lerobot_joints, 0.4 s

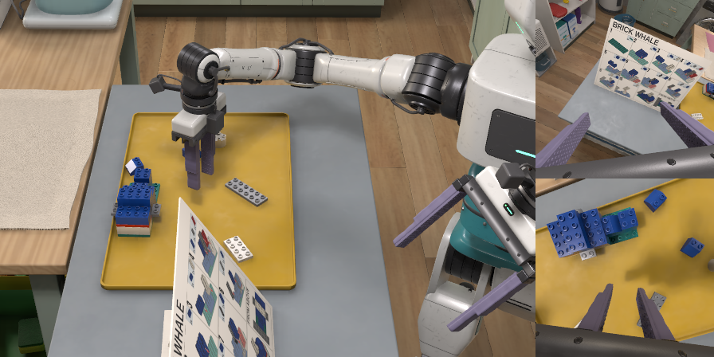R joints -41 67 66 99 -106 113 73, 254 -620 82, 1 -2 -100, -100 -5 -1, 43. L joints 108 21 -75 86 96 -73 43, 541 -53 323, 38 -53 -76, -51 -81 30, 128. Torso joints 342. Base. Camera 1401 172 1185, -68 -38 -62, -49 87 1
{"right_j1.pos": -41.3, "right_j2.pos": 66.7, "right_j3.pos": 66.5, "right_j4.pos": 99.2, "right_j5.pos": -105.7, "right_j6.pos": 113.3, "right_j7.pos": 73.3, "right_grip.pos": 34, "left_j1.pos": 107.9, "left_j2.pos": 21.2, "left_j3.pos": -74.9, "left_j4.pos": 85.5, "left_j5.pos": 95.8, "left_j6.pos": -73.1, "left_j7.pos": 42.9, "left_grip.pos": 100, "t1.pos": 341.8, "forward.pos": 0.0, "left.pos": 0.0, "turn_left.pos": 0.0}

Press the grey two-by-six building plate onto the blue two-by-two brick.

{"right_j1.pos": -51.1, "right_j2.pos": 51.3, "right_j3.pos": 74.0, "right_j4.pos": 117.7, "right_j5.pos": -104.5, "right_j6.pos": 114.2, "right_j7.pos": 93.0, "right_grip.pos": 34, "left_j1.pos": 107.9, "left_j2.pos": 21.1, "left_j3.pos": -74.9, "left_j4.pos": 85.4, "left_j5.pos": 95.7, "left_j6.pos": -73.1, "left_j7.pos": 42.9, "left_grip.pos": 100, "t1.pos": 341.4, "forward.pos": 0.0, "left.pos": 0.1, "turn_left.pos": 0.0}
